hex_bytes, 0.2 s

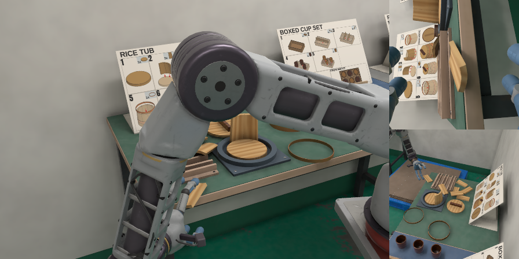R -37 539 693, 39 16 91, 4 98 -19, 109, tips 18 -63 147, 18 62 146, -18 63 147, -18 -63 146. Camera 562, -2 44 90, 100 5 0

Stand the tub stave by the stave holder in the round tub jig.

7E788B7D996D7CB829228800800800800800800800800800800800800
